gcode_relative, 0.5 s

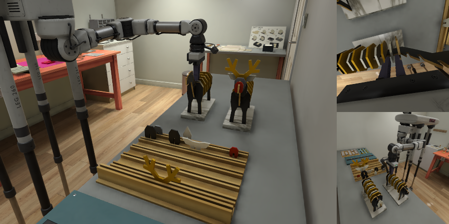R 660 368 199, 0 1 -100, 2 -100 -1, 13. Base. Camera 955 -640 493, -37 83 -41, 92 40 -2

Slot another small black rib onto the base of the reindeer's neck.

G91 G1 X-70.6 Y-63.1 Z6.9 A0.0 B0.2 C-0.8 S18.4
